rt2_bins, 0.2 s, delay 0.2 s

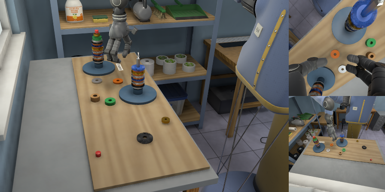R 685 -246 142, 0 0 -100, 56 83 0, 51, tips 0 -37 161, 15 37 163, -15 36 163. Base. Camera 732 974 668, -11 -85 -51, -99 12 2

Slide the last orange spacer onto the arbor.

0 132 123 98 128 127 109 170 128 128 128 128 128 128 128 128 128 128 128 128
